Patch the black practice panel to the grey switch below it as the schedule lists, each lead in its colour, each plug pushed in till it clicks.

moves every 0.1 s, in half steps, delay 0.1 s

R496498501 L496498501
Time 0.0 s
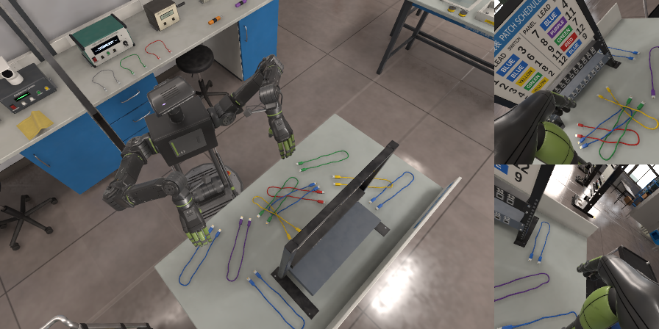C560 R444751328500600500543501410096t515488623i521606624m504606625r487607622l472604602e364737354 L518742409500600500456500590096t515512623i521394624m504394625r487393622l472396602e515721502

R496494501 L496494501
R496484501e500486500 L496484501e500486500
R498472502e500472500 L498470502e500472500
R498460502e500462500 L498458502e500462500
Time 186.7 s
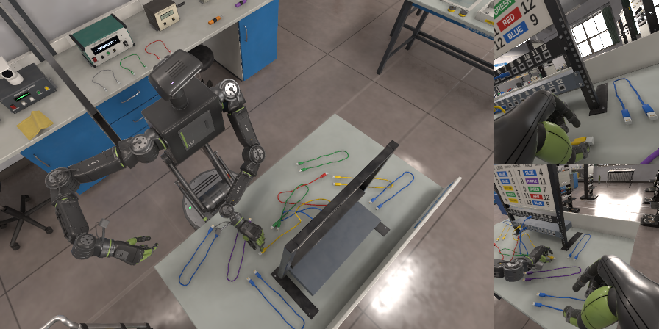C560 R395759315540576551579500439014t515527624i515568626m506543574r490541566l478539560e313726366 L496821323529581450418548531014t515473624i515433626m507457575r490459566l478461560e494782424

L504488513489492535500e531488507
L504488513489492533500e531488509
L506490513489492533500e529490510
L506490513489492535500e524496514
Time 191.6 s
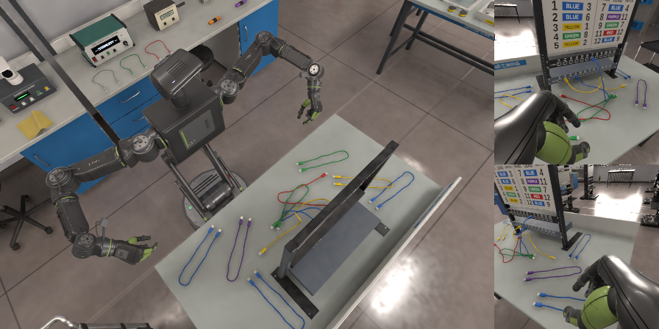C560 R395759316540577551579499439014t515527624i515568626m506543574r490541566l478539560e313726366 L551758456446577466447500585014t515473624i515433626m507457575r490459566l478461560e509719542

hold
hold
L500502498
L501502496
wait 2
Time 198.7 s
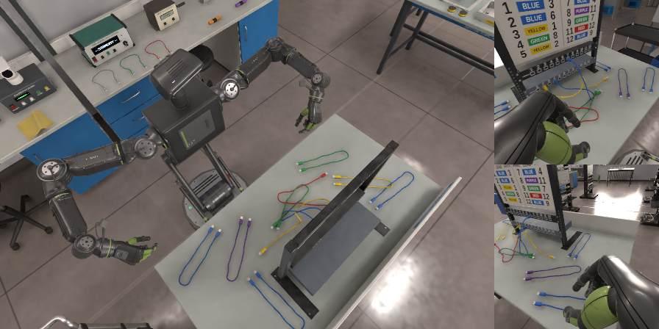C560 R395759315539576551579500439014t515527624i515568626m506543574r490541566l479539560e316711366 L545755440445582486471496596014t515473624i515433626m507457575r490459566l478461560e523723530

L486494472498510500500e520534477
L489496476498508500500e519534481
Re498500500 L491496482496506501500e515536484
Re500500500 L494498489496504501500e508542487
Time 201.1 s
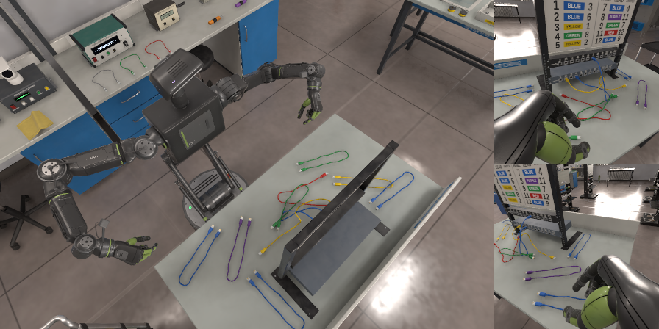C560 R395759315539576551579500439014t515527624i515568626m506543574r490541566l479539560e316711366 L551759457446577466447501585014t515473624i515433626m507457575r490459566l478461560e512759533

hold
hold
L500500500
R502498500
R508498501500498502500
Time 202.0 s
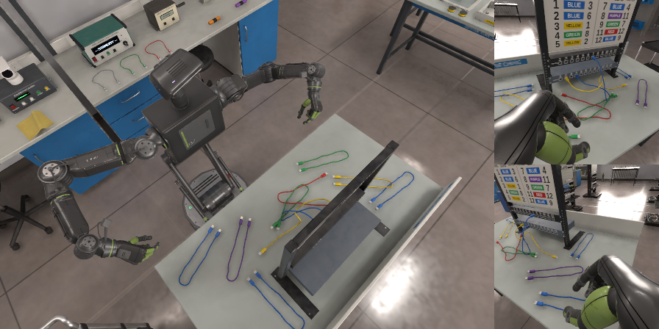C560 R398758316535577553582501443014t515527624i515568626m506543574r490541566l479539560e317712362 L551759457446577466447500585014t515473624i515433626m507457575r490459566l478461560e512758533

R535494511499484504500e516506472
R538494514500482502500e517516470
R540492514498482502500e519518468
R542492516498480502500e522526465
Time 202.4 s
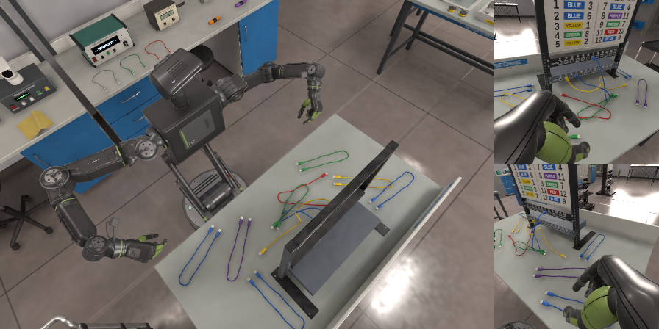C560 R406757319527579556589502454014t515527624i515568626m506543574r490541566l479539560e321714356 L551759457446577466447500585014t515473624i515433626m507457575r490459566l478461560e512758533

R542492518498480500500e521528467
R538494516500482500500e521532469
R534492515500484500500e521538471
R530492513498488498500e518544474
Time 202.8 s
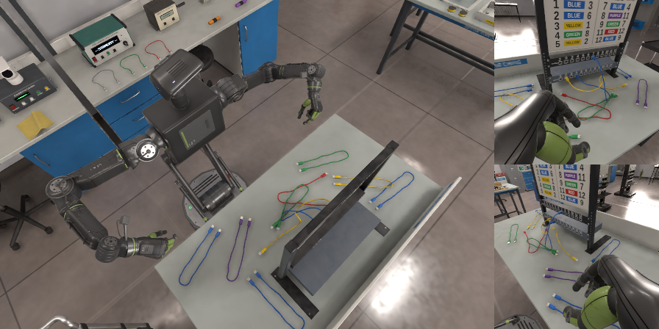C560 R414756322518579558594503467014t515527624i515568626m506543574r490541566l479539560e326721349 L551759457446577466447500585014t515473624i515433626m507457575r490459566l478461560e512758533

R525492512498490498500e515548482
R517492509499492496500e515546482
R510494503499496496500e512552490 Le500504500
R502496500499500496500e509558495
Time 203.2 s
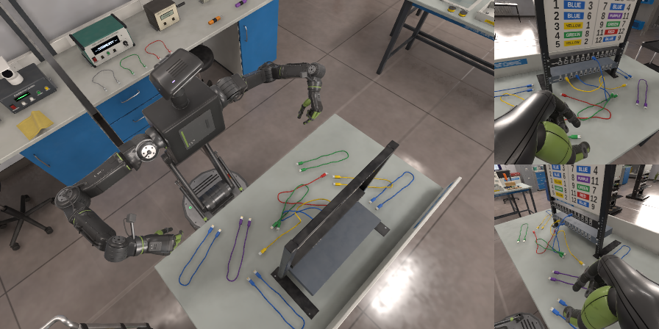C560 R419755324516580558596500474014t515527624i515568626m506543574r490541566l479539560e329732345 L551759456446577466447500585014t515473624i515433626m507457575r490459566l478461560e512759533

R493498495501504496500e504558503
R485498490501508496500e501556508
R478500487501512496500
R470502485501514496500
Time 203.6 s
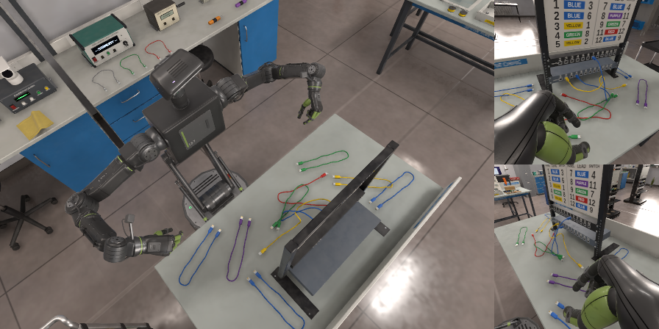C560 R417754323520579558595498469014t515527624i515568626m506543574r490541566l479539560e329744347 L551759457446577466447500585014t515473624i515433626m507457575r490459566l478461560e512758533

R464504484502516498500
R460504484502518500500e490538525
R458506486502518500500e488532526
R456508485502518500500e488530526
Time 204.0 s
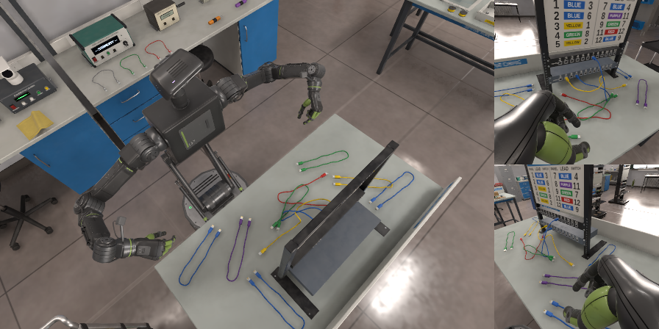C560 R409755319529578555590497457014t515527624i515568626m506543574r490541566l479539560e328754352 L551759457446577466447500585014t515473624i515433626m507457575r490459566l478461560e512758533

R455510487504518501500e488528528
R457508489504518503500e490522525
R461506490504516503500e490518523
R467506491502514502500e491514521
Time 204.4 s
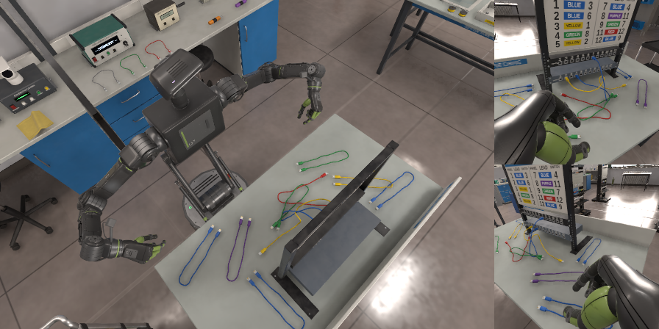C560 R400758316536577553583498445014t515527624i515568626m506543574r490541566l479539560e325759358 L551759457446577466447500585014t515473624i515433626m507457575r490459566l478461560e512758533

R472504496502510502500
R480504497502506502500
R490502499500504502500
R496500499
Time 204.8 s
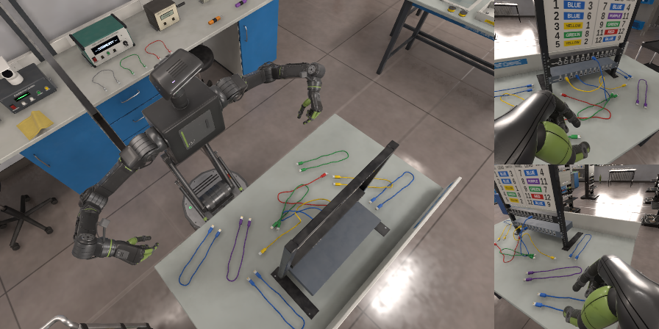C560 R395759315539576551579500439014t515527624i515568626m506543574r490541566l479539560e325761360 L551759457446577466447500585014t515473624i515433626m507457575r490459566l478461560e512758533

R500498500500500500500
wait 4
R498500500
hold
hold
R500500500
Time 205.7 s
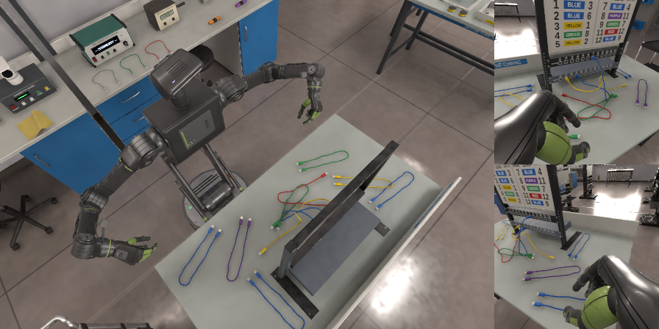C560 R395759315539577551579500439014t515527624i515568626m506543574r490541566l479539560e325762361 L551759457446577466447500585014t515473624i515433626m507457575r490459566l478461560e512758533

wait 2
R512508500
R528518500500502500500
R551532500500504500500
R571546499500504500500
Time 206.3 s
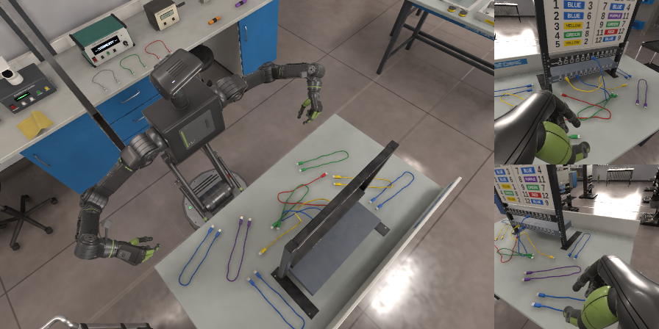C560 R399762315540577550579500438014t515527624i515568626m506543574r490541566l479539560e325762360 L551759457446577466447500585014t515473624i515433626m507457575r490459566l478461560e512758533

R585554499500504500500
R589558499500506500500e507486481
R589558499498508500500
R589558499
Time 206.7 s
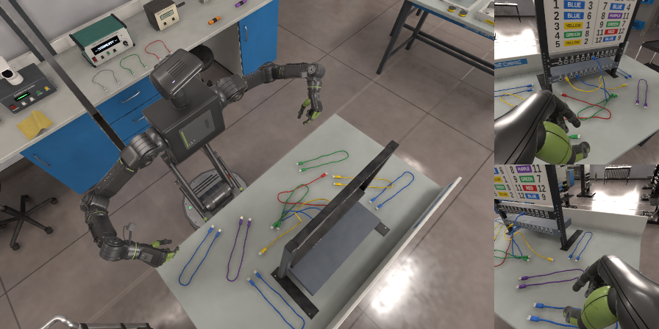C560 R417774315541577550577501436014t515527624i515568626m506543574r490541566l479539560e327759355 L551759457446577466447500585014t515473624i515433626m507457575r490459566l478461560e512758533

R589558497498506498500
R589558497500508498500e547524469
R589558497500508498500e558550476
R591558498498506500500e567560482
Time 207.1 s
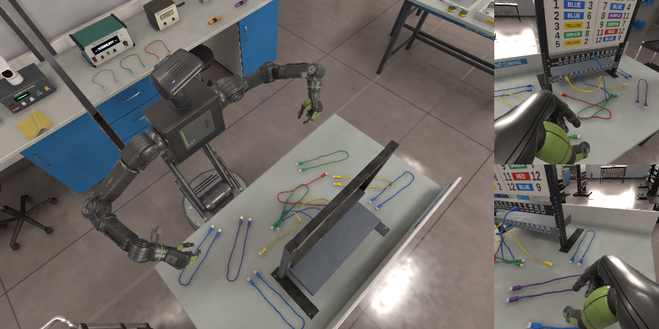C560 R436787314543576548574501433014t515527624i515568626m506543574r490541566l479539560e337763348 L551759457446577466447500585014t515473624i515433626m507457575r490459566l478461560e512758533

R591560500498506500500
R589558501498506500500
R585556501498506500500
R581550500498506500500
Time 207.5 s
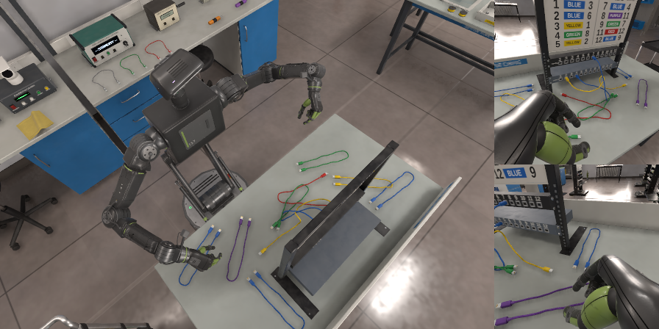C560 R456800314544577547572501431014t515527624i515568626m506543574r490541566l479539560e353775346 L551759456446577466447500585014t515473624i515433626m507457575r490459566l478461560e512758533

R575548499500506498500
R569546498
R567544500498504500500
R567542500498504500500
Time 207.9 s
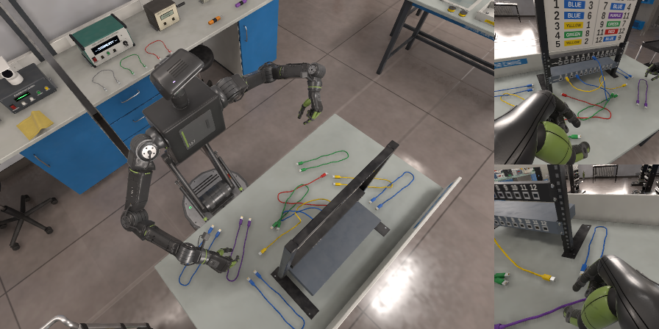C560 R472810314546576546570501429014t515527624i515568626m506543574r490541566l479539560e368783346 L551759457446577466447500585014t515473624i515433626m507457575r490459566l478461560e512758533

R565542500498504500500
R559540501500504500500
R542528500
R524516500
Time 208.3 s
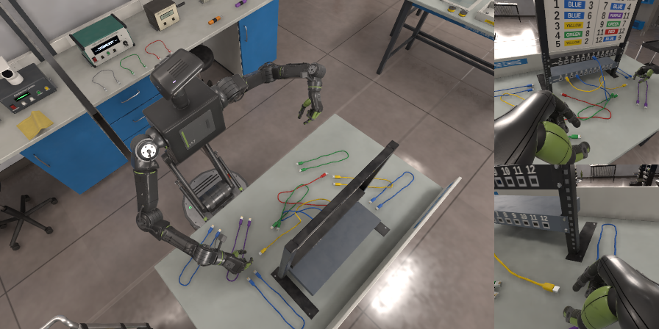C560 R486819313547576545568501427014t515527624i515568626m506543574r490541566l479539560e381786348 L551759457446577466447500585014t515473624i515433626m507457575r490459566l478461560e512758533

R510506500498502500500
hold
hold
hold
